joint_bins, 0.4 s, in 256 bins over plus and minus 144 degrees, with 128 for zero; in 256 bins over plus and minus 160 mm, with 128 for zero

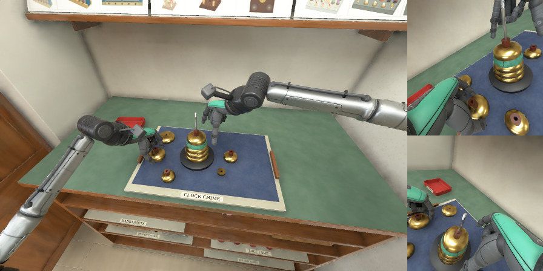R joints 96 44 -92 104 68 -52 58, 568 -43 137, -7 27 -96, 97 25 0, 68, tips 15 -11 123, 15 100 125, 6 44 74, -10 40 66, -21 39 60. L joints 31 33 -21 108 47 -76 16, 541 138 56, -9 -23 -97, -94 34 1, 33, tips 15 -14 124, 15 -80 125, 6 -45 63, -10 -43 56, -22 -42 51. Torso joints 245. Base. Camera 162 -5 484, 74 -4 -68, -5 -100 1

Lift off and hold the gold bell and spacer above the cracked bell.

128 124 126 128 124 128 134 153 128 129 128 128 128 128 128 128 128 128 128 128 128 128 128 126 129 127 127 127 132 127 49 128 134 130 127 123 130 128 128 128 128 128 128 128 128 128 128 128 128 128
